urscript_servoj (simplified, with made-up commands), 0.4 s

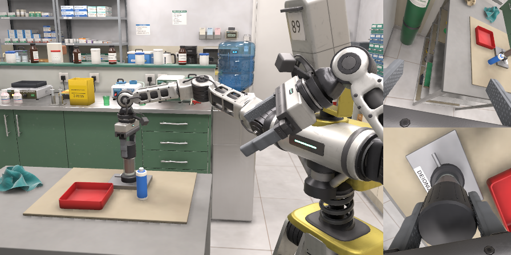R joints -34 109 15 61 -66 81 -156, 377 -631 145, -1 0 -100, 73 68 0, 56. L joints 90 49 -36 121 -81 87 44, 383 110 416, 49 -63 -60, -61 -74 28, 110. Torso joints 424. Base. Camera 796 627 603, -47 -84 -27, -88 48 0
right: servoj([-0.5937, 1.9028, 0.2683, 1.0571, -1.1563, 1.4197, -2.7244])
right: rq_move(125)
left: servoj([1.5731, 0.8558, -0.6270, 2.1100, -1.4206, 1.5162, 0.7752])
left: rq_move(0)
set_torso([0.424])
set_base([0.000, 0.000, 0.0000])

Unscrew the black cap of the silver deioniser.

right: servoj([-0.5722, 1.9205, 0.2215, 1.0656, -1.1355, 1.3986, -2.3307])
right: rq_move(95)
